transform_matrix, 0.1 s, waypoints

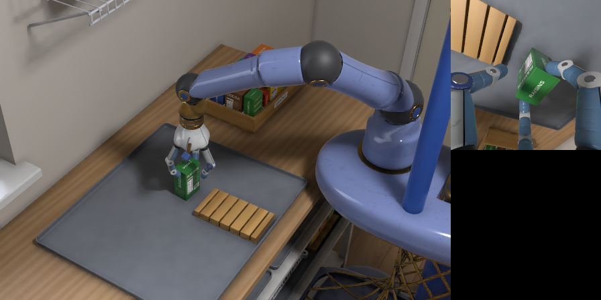R 477 299 101, 1 1 -100, 100 -9 1, 62, tips 0 -37 145, 36 18 146, -36 18 146. Base. Camera -266 1371 1273, 39 -65 -65, -85 -52 1
matrix: 0.086 0.996 0.006 0.477 0.996 -0.086 0.007 0.299 0.008 0.005 -1.000 0.101; gripper: 0.062; thumb: 0.000 -0.037 0.145; index: 0.036 0.018 0.146; middle: -0.036 0.018 0.146
base: 0.000 0.000 0.000

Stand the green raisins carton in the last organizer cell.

matrix: 0.086 0.996 -0.007 0.477 0.996 -0.086 0.011 0.300 0.010 -0.008 -1.000 0.102; gripper: 0.045; thumb: 0.000 -0.034 0.144; index: 0.025 0.014 0.144; middle: -0.026 0.015 0.144
base: 0.000 -0.001 0.000
